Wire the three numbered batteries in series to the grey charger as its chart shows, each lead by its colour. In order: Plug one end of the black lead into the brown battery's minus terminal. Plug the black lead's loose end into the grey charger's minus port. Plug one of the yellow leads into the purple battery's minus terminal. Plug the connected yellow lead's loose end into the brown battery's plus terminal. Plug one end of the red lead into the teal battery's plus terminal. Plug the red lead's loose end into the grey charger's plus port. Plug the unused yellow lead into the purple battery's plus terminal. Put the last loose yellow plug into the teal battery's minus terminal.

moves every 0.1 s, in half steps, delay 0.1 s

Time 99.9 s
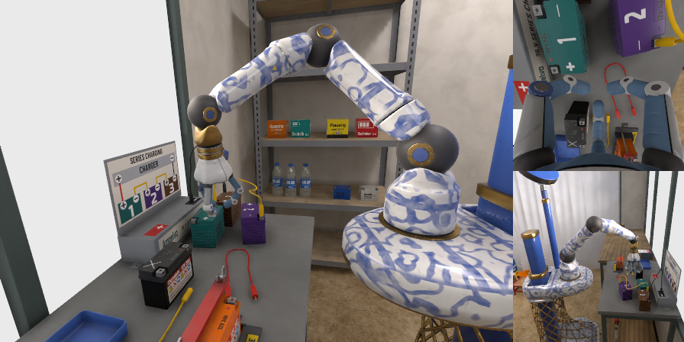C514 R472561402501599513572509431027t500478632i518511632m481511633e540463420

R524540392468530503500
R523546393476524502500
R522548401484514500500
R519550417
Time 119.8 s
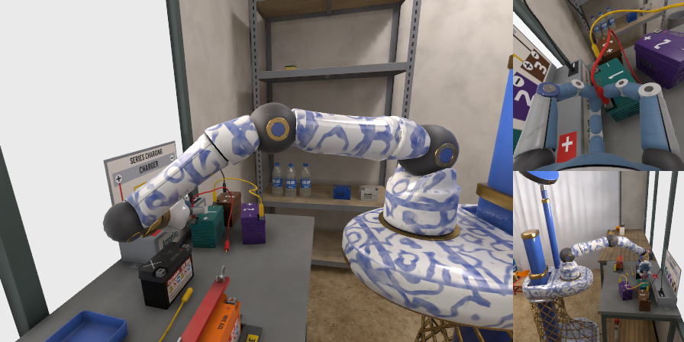C514 R452565417524531592553575461006t500489630i512509632m492499630e507507373

hold
R499504496t500512492i480486482m517499487
R499508496501500502500t500515488i477484476m521497481
R501510494500500503500t500517488i475483475m523496480
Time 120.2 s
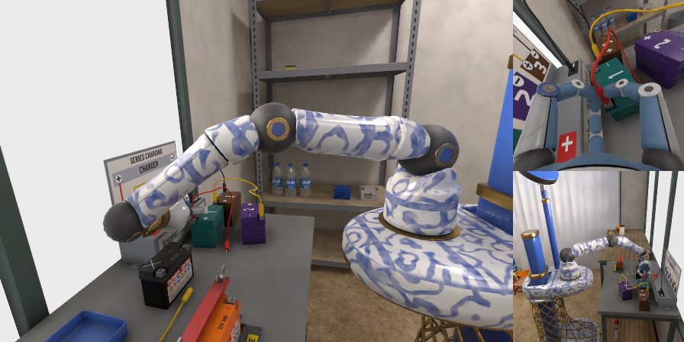C514 R451565417524531592553575461006t500489630i512509632m492499630e507507373

R499512496494500502500m522496481
R499512498494500499500
R497512497499500496500
R496512495503498495500
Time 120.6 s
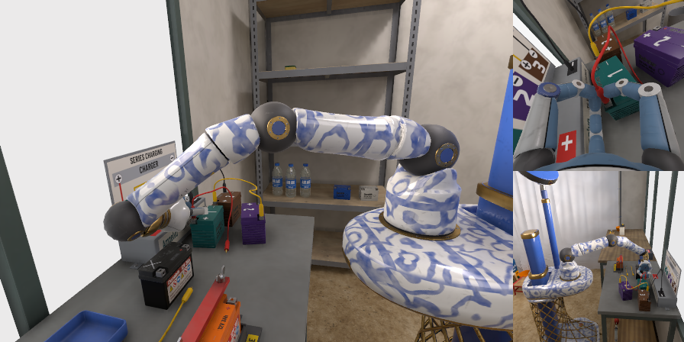C514 R452566417524533591551576459005t500489630i512509632m493498630e507506373

R498512494506498498500
R499510496505500503500
R500510497501500507500
R500510497497500505500
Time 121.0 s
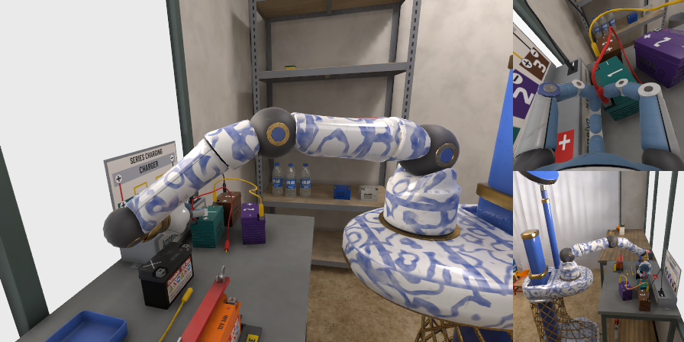C514 R451566416524529593553576462005t500490630i512509632m493498630e506509372

R499510498496500501500
R499512498497500497500
hold
R497514497
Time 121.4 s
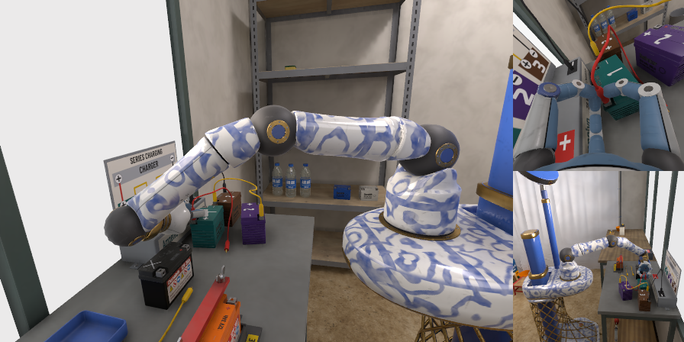C514 R452567416524531592551577461005t500489630i512508632m493498630e506508373

Ri475484477m521494479
hold
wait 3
R499500498t500510494i484490489m513496490
R499498498t500501499i498499499m502500499
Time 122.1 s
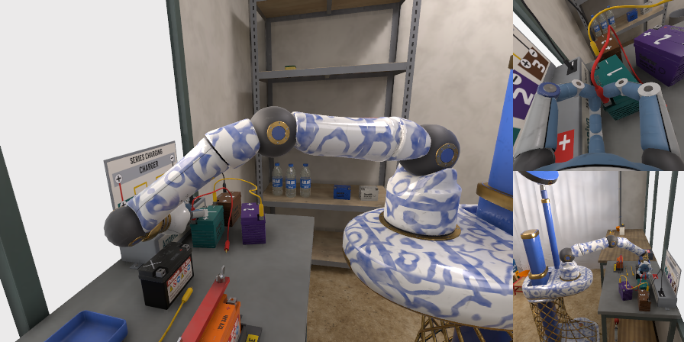C514 R452567416524531592552576461005t500489630i512508632m493497630e506508373

R499496496t500499500i500499500m499500500
R498494494t500498500i501500500m499501500
R495488488t500498499i501500499m499501499
R496482480t500498499i502500499m498501499
